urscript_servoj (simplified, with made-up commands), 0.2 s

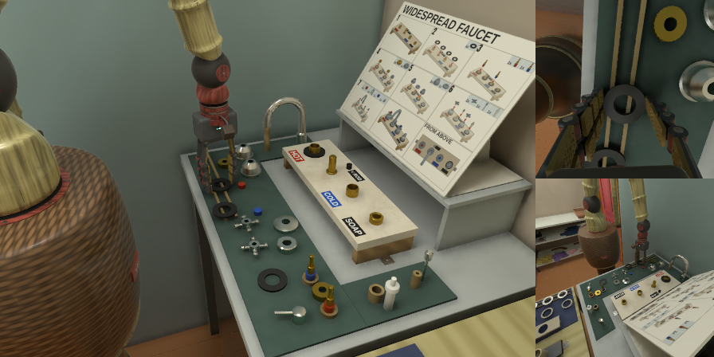R joints -40 17 40 107 1 16 -74, 361 276 28, -1 0 -100, 92 40 -1, 55. Torso joints 252. Camera 398 -597 599, 8 83 -55, 100 -10 -1
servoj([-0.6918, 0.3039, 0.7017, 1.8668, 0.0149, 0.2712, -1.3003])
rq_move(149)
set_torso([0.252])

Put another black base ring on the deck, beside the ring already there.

servoj([-0.6904, 0.2964, 0.6973, 1.8704, 0.0142, 0.2797, -1.3011])
rq_move(158)
